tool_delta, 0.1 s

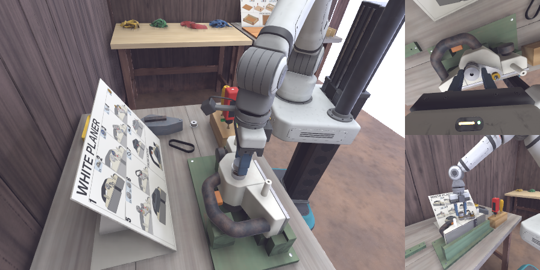R 108 371 360, 0 100 0, 2 0 100, 41. Base. Camera 537, 3 63 78, 100 -4 0

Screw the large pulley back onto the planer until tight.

R500500500500500500483 B500500500
